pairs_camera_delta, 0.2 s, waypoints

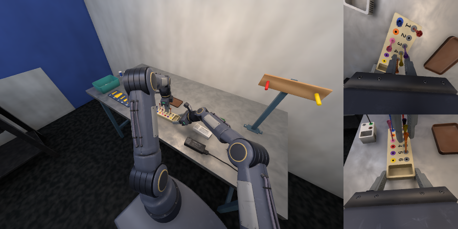R 37 33 822, -65 14 75, 54 -62 58, 70. L -28 -40 837, 9 70 71, 22 -71 67, 19. Camera 1502, 0 -69 -73

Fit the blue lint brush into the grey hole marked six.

R: position x=+0 y=+0 z=+0 rotation rx=-0.1 ry=+0.0 rz=+0.0 grip=-6 | L: position x=+0 y=-4 z=-5 rotation rx=+0.1 ry=+0.0 rz=+0.0
